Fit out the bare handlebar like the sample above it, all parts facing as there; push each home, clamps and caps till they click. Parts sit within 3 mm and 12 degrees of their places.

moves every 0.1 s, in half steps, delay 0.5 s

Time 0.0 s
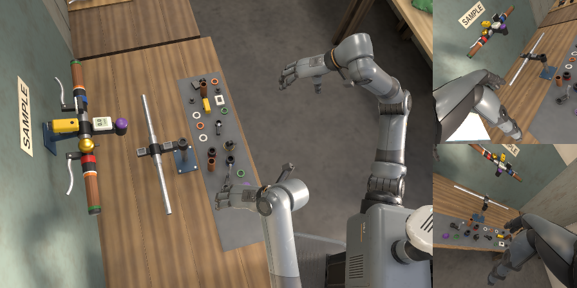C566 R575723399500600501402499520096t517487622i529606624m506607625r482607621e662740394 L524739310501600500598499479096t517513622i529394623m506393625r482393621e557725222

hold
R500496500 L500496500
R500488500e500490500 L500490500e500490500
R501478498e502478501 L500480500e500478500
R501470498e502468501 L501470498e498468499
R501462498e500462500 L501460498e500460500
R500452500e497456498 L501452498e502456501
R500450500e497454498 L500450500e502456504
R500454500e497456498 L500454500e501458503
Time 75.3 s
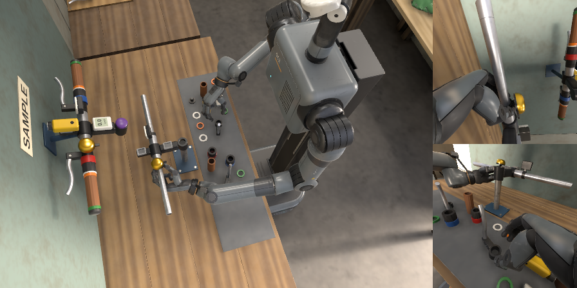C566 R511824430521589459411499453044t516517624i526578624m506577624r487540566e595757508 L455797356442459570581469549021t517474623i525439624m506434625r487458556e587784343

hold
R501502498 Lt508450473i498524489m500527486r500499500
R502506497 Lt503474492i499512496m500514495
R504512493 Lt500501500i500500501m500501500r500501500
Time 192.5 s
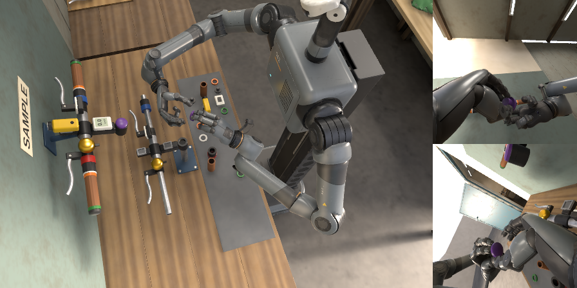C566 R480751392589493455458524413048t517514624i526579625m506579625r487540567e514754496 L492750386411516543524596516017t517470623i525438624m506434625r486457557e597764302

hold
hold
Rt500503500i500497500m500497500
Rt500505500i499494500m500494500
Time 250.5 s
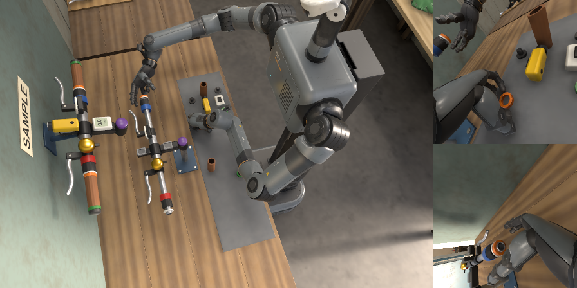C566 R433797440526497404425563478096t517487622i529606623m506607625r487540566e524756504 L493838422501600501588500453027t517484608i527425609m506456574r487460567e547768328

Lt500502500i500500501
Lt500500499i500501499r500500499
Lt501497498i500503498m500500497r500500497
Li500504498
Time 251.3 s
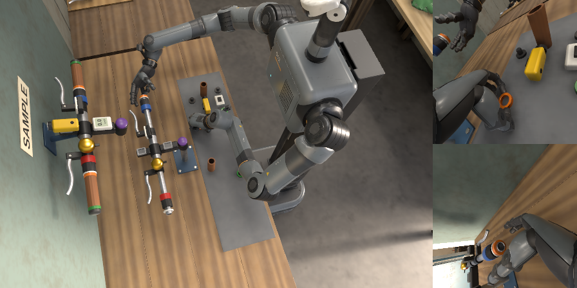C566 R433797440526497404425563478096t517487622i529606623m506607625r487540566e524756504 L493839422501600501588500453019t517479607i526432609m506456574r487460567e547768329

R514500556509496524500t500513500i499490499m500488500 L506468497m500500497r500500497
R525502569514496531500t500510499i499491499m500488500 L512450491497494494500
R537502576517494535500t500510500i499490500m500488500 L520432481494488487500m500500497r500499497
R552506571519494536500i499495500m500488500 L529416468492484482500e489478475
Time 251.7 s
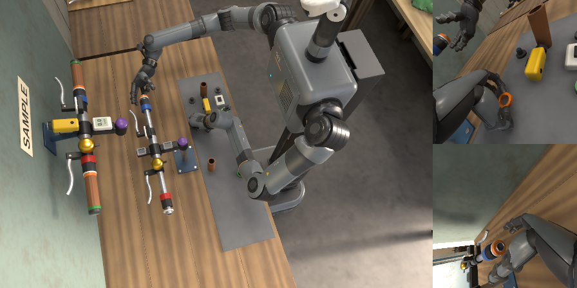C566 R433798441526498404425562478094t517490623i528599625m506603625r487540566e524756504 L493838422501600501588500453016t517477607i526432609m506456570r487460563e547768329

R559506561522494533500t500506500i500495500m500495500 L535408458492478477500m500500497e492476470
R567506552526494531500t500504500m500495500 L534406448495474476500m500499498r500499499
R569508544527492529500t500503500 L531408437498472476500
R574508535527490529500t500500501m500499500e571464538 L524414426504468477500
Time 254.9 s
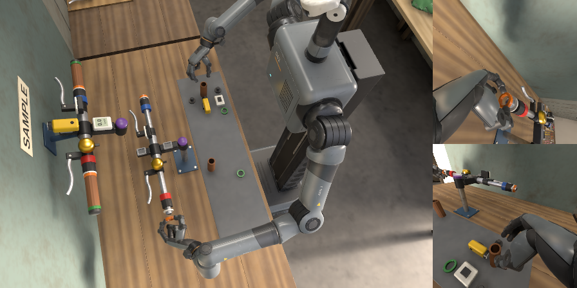C566 R494809471519587454408500461044t517516624i526577624m506577624r487540567e578722531 L467798310476499597574436518016t517476607i526432609m506455564r487458557e580765303

hold
L499500502
L500500504500498500500
L498500508498498499500
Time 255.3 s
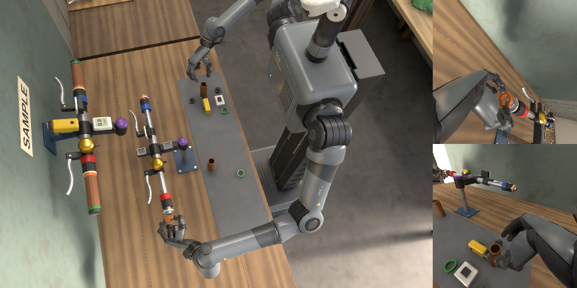C566 R494809471519587454408500461044t517516624i526577624m506577624r487540567e578722531 L467798310475500597574436519016t517476607i526432609m506455564r487458557e579765304

L499500511
L499500511498498499500
L499502511
L499500511
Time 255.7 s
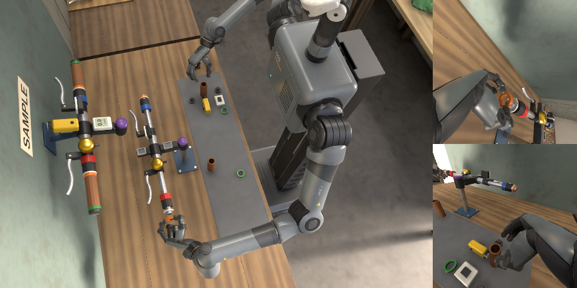C566 R494809470519587454408500461044t517516624i526577624m506577624r487540567e578722531 L467798310475500597574436519016t517476607i526432609m506455564r487458557e579765304

L499500511
L498500512
L496500511
L497498510
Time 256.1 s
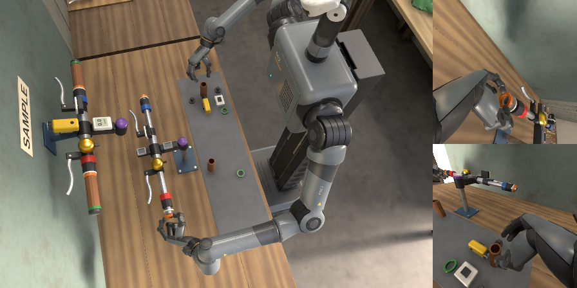C566 R494809471519587454408500461044t517516624i526577624m506577624r487540567e578722531 L466798312474501597574436521016t517476607i526432609m506455564r487458557e581766304

L498498508
L500500504
hold
hold
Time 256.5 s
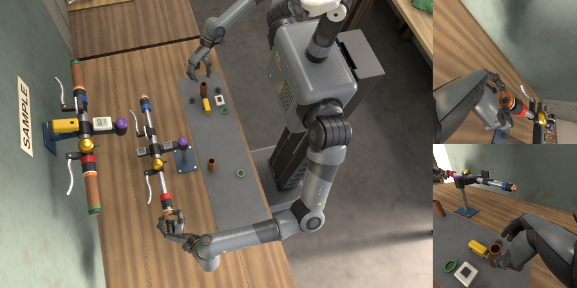C566 R494809470519587454408500461044t517516624i526577624m506577624r487540567e578722531 L466798315474501597574436521016t517476607i526432609m506455564r487458557e581766305

Lt501498500i500504499r500499500
Lt500499500i500501500r500499500
Lt500501500i500499500r500501500
Lt500502500i500498500r500501500
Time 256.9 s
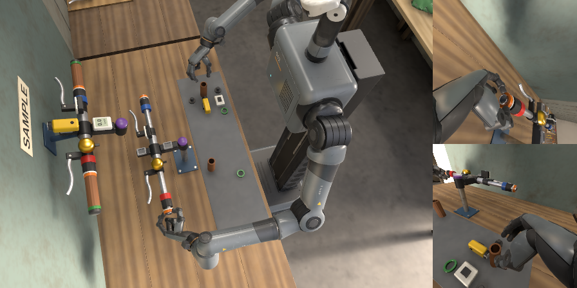C566 R494809471519587454408500461044t517516624i526577624m506577624r487540567e578722531 L465798316474501596574436521016t517476607i526432609m506455564r487458557e581767305

Lt500503499i500498499
Lt500503500i500498500
Lt500506500i500494500m500501503r500501503
Lt500504500m500500506r500501505
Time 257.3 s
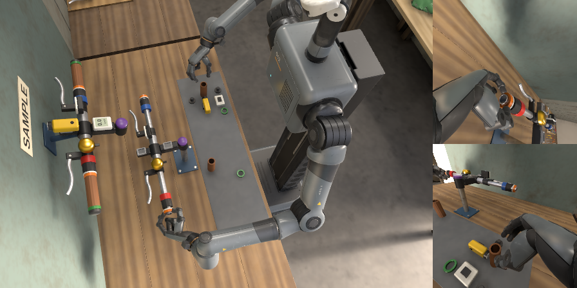C566 R494809471519587454408500461044t517516624i526577624m506577624r487540567e578722531 L465798316474501596574436521017t517477608i526431610m506455564r486457557e581767305

Lm500500506r500502506
Li500499499m500500506r500501506
Lm500501505r500500505
L500500496m500501504
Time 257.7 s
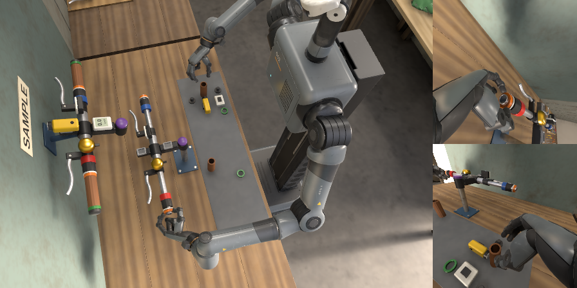C566 R494809471519587454408500461044t517516624i526577624m506577624r487540567e578722531 L465798316474501596574436521022t517480607i526429609m506455564r487458557e581767305

L503500490m500500503
L505500482
L506500478m500500501
L507498476
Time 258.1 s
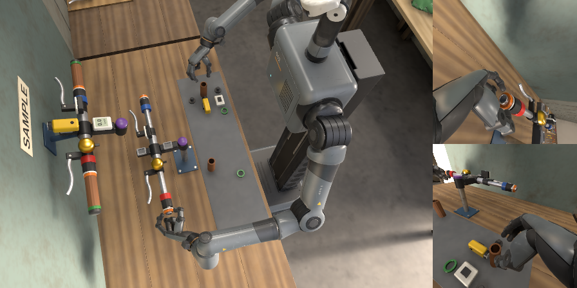C566 R494809471519587454408500461044t517516624i526577624m506577624r487540567e578722531 L465798316474501596574436521027t517483607i527424609m506455571r487460564e581767305

L506498478
L504500484
L503500490
hold
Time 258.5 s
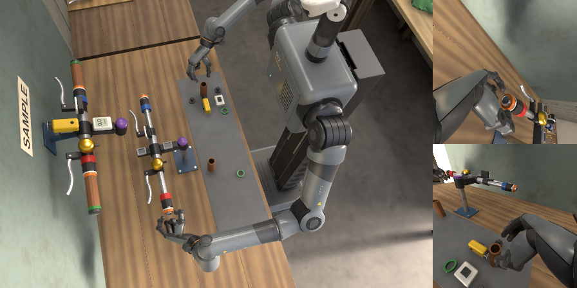C566 R494809471519587454408500461044t517516624i526577624m506577624r487540567e578722531 L466798314474501596574436521027t517483607i527424609m506456575r487460566e581766305

hold
hold
Lt501500501i500500501
Lt500503506i500495508m500500508
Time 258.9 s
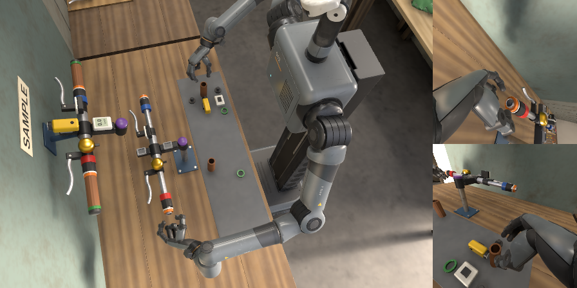C566 R494809470519587454408500461044t517516624i526577624m506577624r487540567e578722531 L467798310474501596574436521027t517483607i527424609m506456575r487460566e581765304

Lt500512514i501484515m500490530
Lt500523514i502475513m500462546
Lt500525509i502479507m500440540
Lm500452521
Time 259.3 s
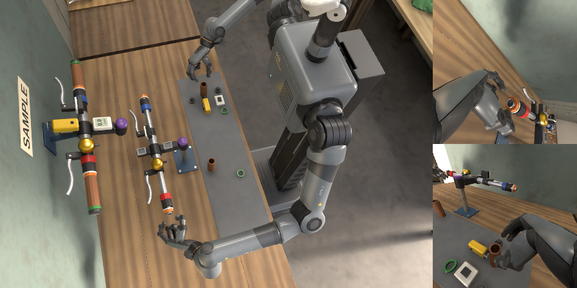C566 R494809471519587454408500461044t517516624i526577624m506577624r487540567e578722531 L467798309474501596574436521027t517483607i527424609m506456575r487460566e581765303

Li501495499m500471503
Lt500503499m500488499
Li500498499
hold
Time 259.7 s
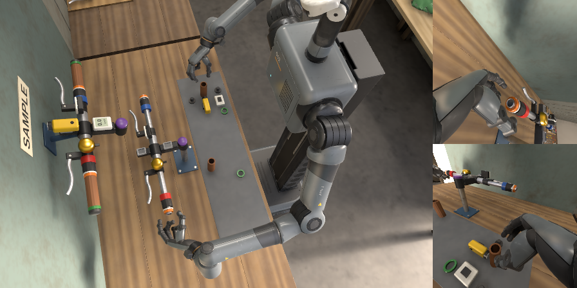C566 R494809471519587454408500461044t517516624i526577624m506577624r487540567e578722531 L467798309474501596574436521063t517499622i528403624m506437614r487460566e581765303

hold
hold
hold
hold
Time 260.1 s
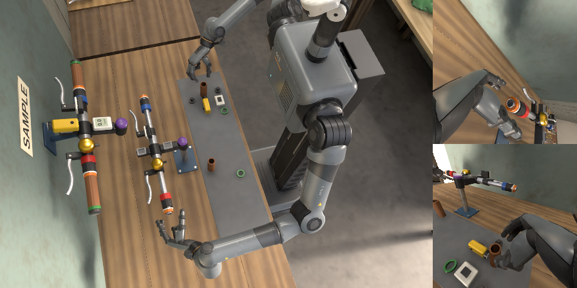C566 R494809471519587454408500461044t517516624i526577624m506577624r487540567e578722531 L467798309474501596574436521096t517512622i529398625m506395625r487460566e581765303

hold
hold
hold
hold
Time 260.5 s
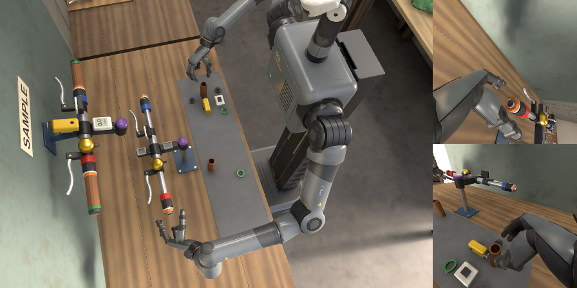C566 R494809471519587454408500461044t517516624i526577624m506577624r487540567e578722531 L467798309474501596574436521096t517513622i529398625m506393625r487460566e581765303

hold
hold
hold
hold
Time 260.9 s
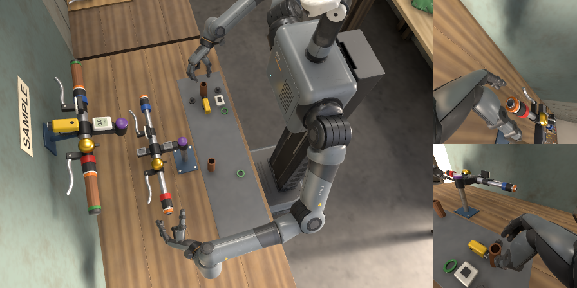C566 R494809471519587454408500461044t517516624i526577624m506577624r487540567e578722531 L467798309474501596574436521096t517513622i529398625m506393625r487460566e581765303

hold
hold
hold
hold
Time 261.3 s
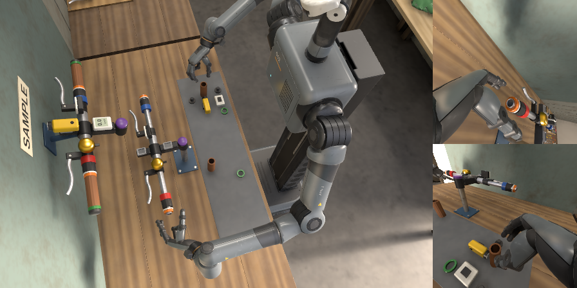C566 R494809471519587454408500461044t517516624i526577624m506577624r487540567e578722531 L467798309474501596574436521096t517513622i529398625m506393625r487460566e581765303

hold
hold
hold
hold
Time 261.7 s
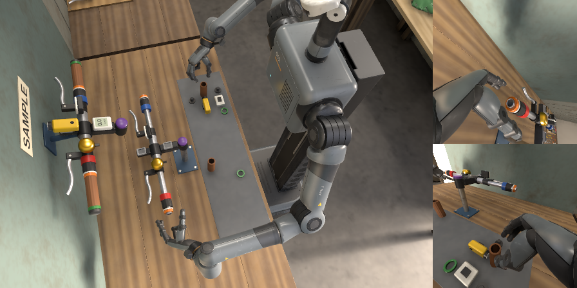C566 R494809471519587454408500461044t517516624i526577624m506577624r487540567e578722531 L467798309474501596574436521096t517513622i529398625m506393625r487460566e581765303

hold
hold
hold
hold
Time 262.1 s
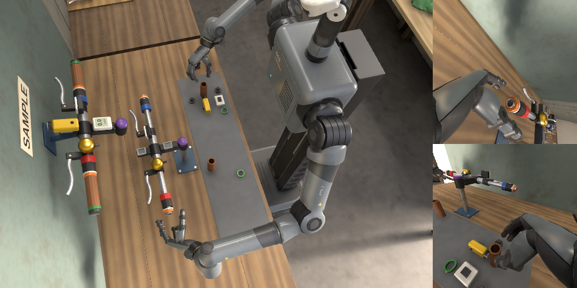C566 R494809471519587454408500461044t517516624i526577624m506577624r487540567e578722531 L467798309474501596574436521096t517513622i529398625m506393625r487460566e581765303

R502506497
R502512492
R504522489500498500500
R504530484
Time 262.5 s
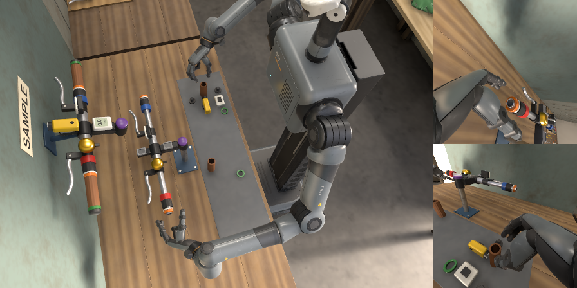C566 R494809471519587454408500461044t517516624i526577624m506577624r487540567e578722531 L467798309474501596574436521096t517513622i529398625m506393625r487460566e581765303

R505530482
R506526485
R504518489
R503508495t500503500i500498500m500497500
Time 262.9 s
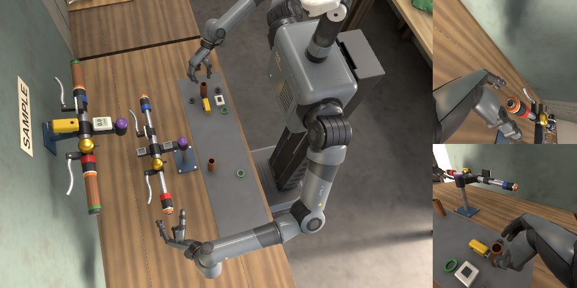C566 R495810469519587454408500461044t517516624i526577624m506577624r487540567e578722531 L467798309474501596574436521096t517513622i529398625m506393625r487460566e581765303

R501502498t500505500i500495500m500495500
Rt500505500
R500500500t500504500i500495500m500495500
Rt500504500i500496500m500495500
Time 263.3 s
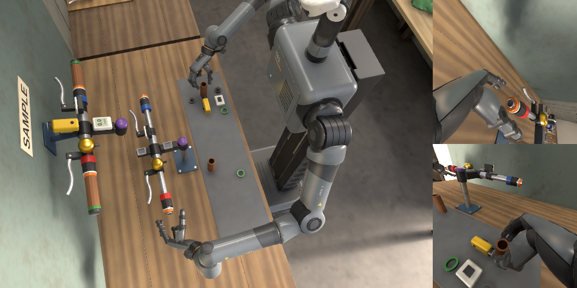C566 R496817466520587454408500460044t517516624i526577624m506577624r487540567e575726531 L467798309474501596574436521096t517513622i529397625m506393625r487460566e581765303

Rt500504500i500496500m500495500
Rt500504500i500496500m500495500
Rt500504500i500496500m500495500
Rt500499500i500496500m500501500
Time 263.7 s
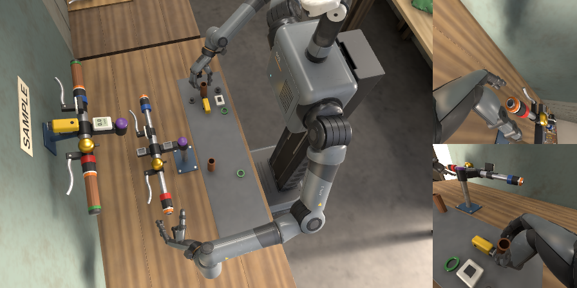C566 R496817466519587454408500460035t517521624i526572624m506573624r487540567e575727531 L467798309474501596574436521096t517513622i529397625m506393625r487460566e581765303

Rt500505499i500498500m500498499
Rt501516496i500495498m500493497r500500497
Rt502525493i499491497m500489496
Rt502519495i499492498m500491497r500500497 L500502500499500502500t500491502i500501500m500503500
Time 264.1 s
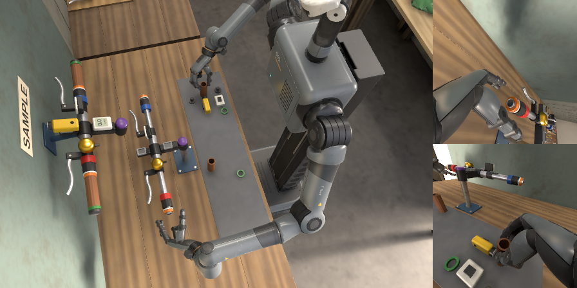C566 R496817466519587454408500460028t517524624i525568625m506568625r487540567e575727531 L467798309474501596574436521096t517513622i529397625m506393625r487460566e581765303

R500496500i499491498m500490497r500500497 L502508504495502502500t500486502i499506500m500508500
R499492502r500500497e498488503 L508518509490504501500t500483501i499510500m500512500
R498484503498502499500r500500497 L520532518483506502500t500488500i499509499m500512500
R493476508498504496500r500500497 L529546530476508505500t500490500i499509499m500512500
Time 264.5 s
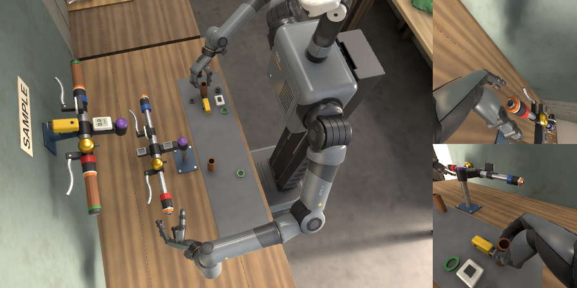C566 R496817466519587454408500460025t517525623i525567624m506567624r487540566e575727531 L467798309474501596574436521096t517513622i529397625m506393625r487460566e581765303

R485474519494510490500 L541554542468510507500t500492500i499511500m500512500
R472476530488516484500r500501497 L550556549463510509500t500490500i499512500m500512500
R457482540482520478500 L556550559462514511500t500493500i499506500m500511500
R443486544477522475500 L562542570459516511500t500496500i500505500m500505500
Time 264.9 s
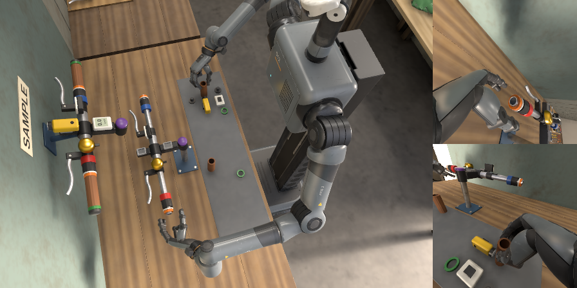C566 R496816466519587454408500461024t517526623i525567625m506567625r487540562e575726531 L469801311476506597575438523077t517498624i528406625m506403625r487460566e581766304

R432490539474524474500r500501499 L565528576460518514500t500501500i500501500m500501500
R427490532471524474500 L566514581462522515500t500494499i500505499m500502499r500500499
R423488525470522476500 L564500585465524517500t500499500i500502500m500502500r500500501
R425488519470520476500e443540486 L561488583471522518500t500494500i500503500m500504500r500500499
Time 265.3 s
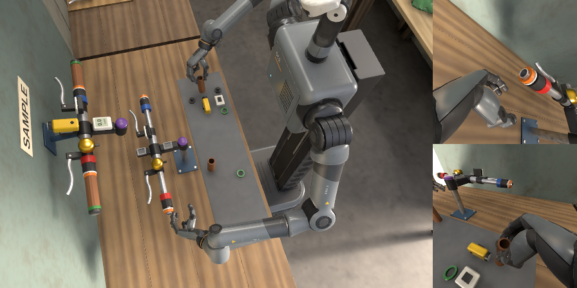C566 R491811470523582447405506469024t517526623i525567625m506567625r487541559e575724531 L479814320482529594580449531052t517487624i527419625m506417625r487460566e591768306

R423488514469522478500e440538484 L553480581476522521500t500501500i500499500m500501500r500500501
R425490510467522477500 L541474578482522524500
R428490505465522476500 L528472571486518524500t500503500i500499500m500499500
R431490500464522478500t502519494r500501499 L519476559490514522500
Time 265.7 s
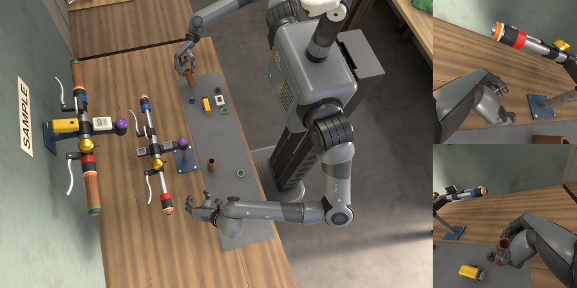C566 R476808478526563427403520484024t517526623i525567625m506567625r487542557e569734530 L493819337491556583589468531044t517483623i526423624m506422624r487460566e606767309

R434490495464522478500t502520494i499490497m500489496 L513482542494512515500
R435492488464522478500t502521494 L506488526497508510500
R438492479464520475500t502524492i499488496m500487495 L503496511
R443492467462520474500t503525492
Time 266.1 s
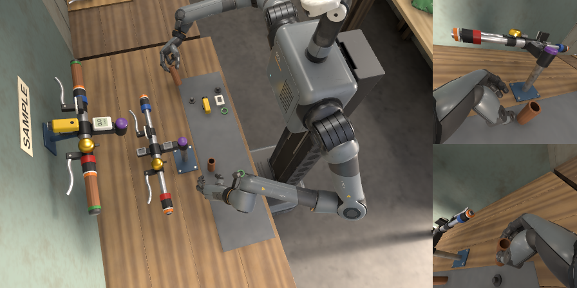C566 R459804480522538410407535492024t517526623i525567625m506567625r487542557e556743525 L504815355492568573597489520043t517482623i526423624m506423624r487460567e619766313

R449492457460520473500 L500500500
R453492448462518474500
R460492445467514477500e475514475
R468494447473510478500
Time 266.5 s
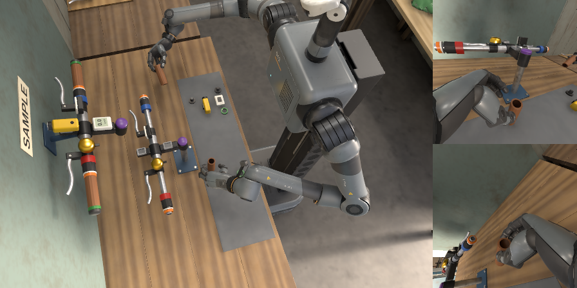C566 R444801478510507401414550495024t517526623i525566624m506567625r486543556e545752518 L506811363490571570599500514044t517484623i526423624m506423624r487460567e622766317

R479494460481508485500
R489496475487504490500
R495498488
hold
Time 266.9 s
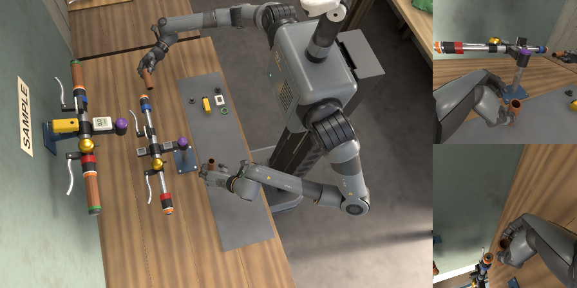C566 R432798468495477403424564489024t517526623i525566624m506567625r486543556e537758511 L506811363490571570599500514044t517484623i526423624m506423624r487460567e623766317

hold
hold
hold
hold
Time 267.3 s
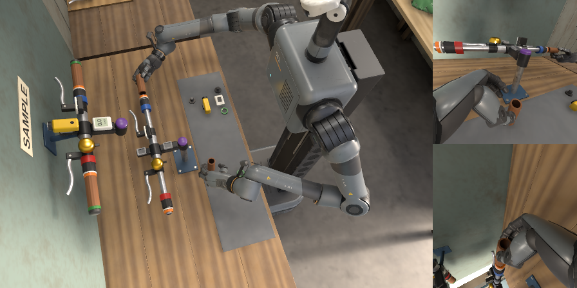C566 R428797461488465407431570482024t517526623i525566624m506567625r486543556e534760507 L506811363490571570599500514044t517484623i526423624m506423624r487460567e623766317

hold
R501498498
R500498496503500499500
R501500494504498500500
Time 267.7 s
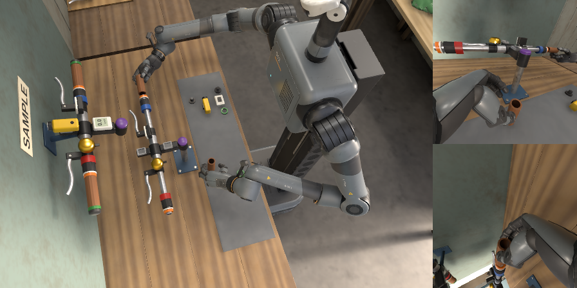C566 R428797461488465407431570483024t517526623i525566624m506567625r486543556e533760507 L506811363490571570599500514044t517484623i526423624m506423624r487460567e623766317

R502500492506498501500
R501498489504498500500
R502498488502498501500
R504498489
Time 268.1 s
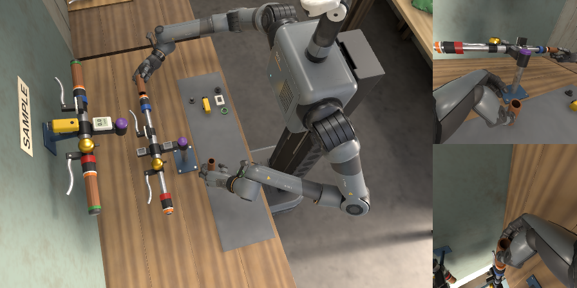C566 R428796460488466407431570483024t517526623i525566624m506567625r486543556e534760507 L506811363490571570599500514044t517484623i526423624m506423624r487460567e623766317

R503500490
R503500490
R502500488
R502500488
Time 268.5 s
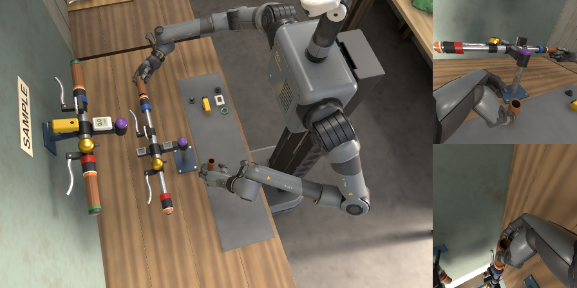C566 R428796458490469405431571484024t517526623i525566624m506567625r486543556e534759508 L506811363490571570599500514044t517484623i526423624m506423624r487460567e623766317

R503500490
R504498489
hold
R502498497500500500500
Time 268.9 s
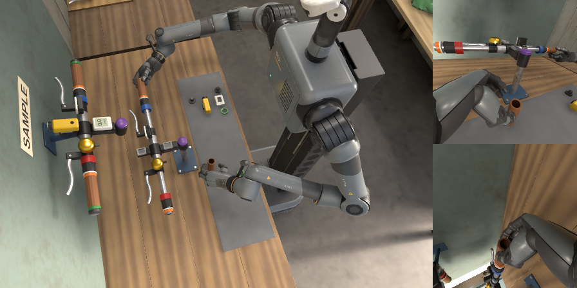C566 R429796456490469405431570484024t517526623i525566624m506567625r486543556e534759508 L506811363490571570599500514044t517484623i526423624m506423624r487460567e623766317

R499498497
hold
hold
hold
